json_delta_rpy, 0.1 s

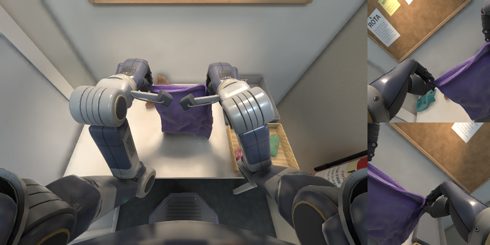R 452 -87 1163, 46 2 -89, 89 4 46, 3, tips 15 36 125, 21 54 127, 5 56 125, -13 47 122, -27 49 110. L 453 113 1175, 45 -3 -89, -89 5 -46, 0, tips 15 -37 125, 22 -52 126, 4 -52 126, -13 -47 122, -27 -49 110. Base. Head 0 58. Camera 102 0 1508, 53 0 -85, 0 -100 0

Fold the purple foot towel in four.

{"right": {"position": {"x": -1.7, "y": -1.2, "z": -3.0}, "rotation": {"roll": -0.2, "pitch": 0.4, "yaw": 0.0}, "grip": 0.00}, "left": {"position": {"x": -1.3, "y": -1.6, "z": -2.0}, "rotation": {"roll": 0.0, "pitch": 0.6, "yaw": 0.0}}}
